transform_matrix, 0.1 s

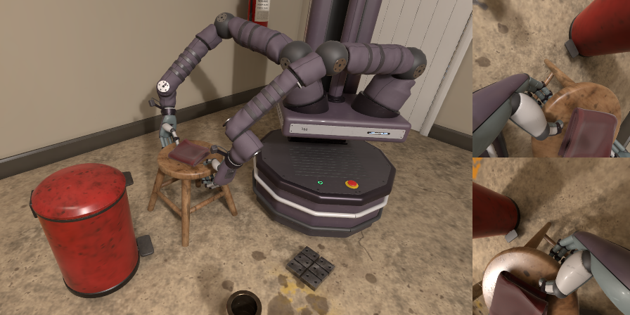R 72 -642 287, 73 54 -42, -12 -50 -86, 35, tips 15 19 140, 21 72 140, 4 65 141, -13 61 136, -27 62 121. L 219 -498 288, -72 -59 -36, -46 3 89, 34, tips 15 -20 140, 21 -72 140, 4 -66 141, -13 -61 137, -28 -60 121. Camera 1107 -394 908, -85 1 -53, -2 100 5
right matrix: 0.671 -0.125 0.731 0.072 -0.680 -0.495 0.540 -0.642 0.295 -0.860 -0.417 0.287; gripper: 0.035; thumb: 0.015 0.019 0.140; index: 0.021 0.072 0.140; middle: 0.004 0.065 0.141; ring: -0.013 0.061 0.136; little: -0.027 0.062 0.121
left matrix: 0.511 -0.462 -0.725 0.219 -0.808 0.028 -0.588 -0.498 0.292 0.887 -0.359 0.288; gripper: 0.034; thumb: 0.015 -0.020 0.140; index: 0.021 -0.072 0.140; middle: 0.004 -0.066 0.141; ring: -0.013 -0.061 0.137; little: -0.028 -0.060 0.121

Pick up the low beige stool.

right matrix: 0.671 -0.127 0.731 0.072 -0.682 -0.495 0.539 -0.642 0.293 -0.860 -0.419 0.288; gripper: 0.016; thumb: 0.017 0.045 0.132; index: 0.020 0.058 0.137; middle: 0.004 0.057 0.138; ring: -0.013 0.061 0.135; little: -0.027 0.066 0.121
left matrix: 0.512 -0.462 -0.724 0.219 -0.808 0.027 -0.588 -0.498 0.291 0.887 -0.359 0.288; gripper: 0.014; thumb: 0.016 -0.038 0.135; index: 0.020 -0.062 0.138; middle: 0.004 -0.060 0.139; ring: -0.013 -0.064 0.136; little: -0.028 -0.066 0.121
